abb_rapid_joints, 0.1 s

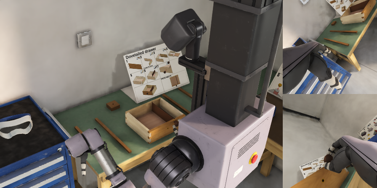R joints -2 9 57 -135 -75 -148, 477 -365 89, 97 -20 17, -26 -76 59, 24, tips 15 26 124, 22 65 126, 5 65 125, -12 43 56, -28 40 51. L joints 21 -1 111 20 -100 -26, 531 206 159, 0 0 -100, -82 57 0, 96, tips 15 12 123, 26 -106 124, 5 -106 126, -16 -107 122, -39 -99 105. Torso joints 455. Base. Camera -457 848 1281, 59 -59 -55, -71 -71 1
T_ROB_R: MoveAbsJ [-2.3,8.8,56.5,-134.5,-74.6,-147.6], vmax, fine, tool0;
T_ROB_R: g_MoveTo 24.4;
T_ROB_R: Set_thumb [15.0,25.8,124.3];
T_ROB_R: Set_index [22.1,65.3,125.6];
T_ROB_R: Set_middle [5.0,65.1,125.2];
T_ROB_R: Set_ring [-11.8,43.2,56.0];
T_ROB_R: Set_little [-27.7,40.2,50.8];
T_ROB_L: MoveAbsJ [20.7,-0.8,111.4,19.6,-99.7,-26.0], vmax, fine, tool0;
T_ROB_L: g_MoveTo 96.0;
T_ROB_L: Set_thumb [14.6,11.7,123.1];
T_ROB_L: Set_index [25.9,-105.6,124.4];
T_ROB_L: Set_middle [5.0,-106.2,125.6];
T_ROB_L: Set_ring [-16.1,-106.7,121.8];
T_ROB_L: Set_little [-39.0,-98.7,104.9];
Set_torso [454.5];
Set_base [0.0,0.0,0.0];

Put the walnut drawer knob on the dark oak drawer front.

T_ROB_R: MoveAbsJ [-3.7,10.0,54.3,-143.1,-74.7,-155.0], vmax, fine, tool0;
T_ROB_R: g_MoveTo 9.6;
T_ROB_R: Set_thumb [15.9,40.1,120.2];
T_ROB_R: Set_index [21.1,57.3,123.4];
T_ROB_R: Set_middle [5.0,59.1,122.4];
T_ROB_R: Set_ring [-11.7,43.3,56.0];
T_ROB_R: Set_little [-27.6,40.3,50.9];
T_ROB_L: Set_thumb [14.7,11.9,123.5];
T_ROB_L: Set_index [26.0,-105.6,124.7];
T_ROB_L: Set_middle [5.0,-106.5,125.7];
T_ROB_L: Set_little [-40.2,-102.0,102.7];
Set_base [0.2,0.0,0.0];
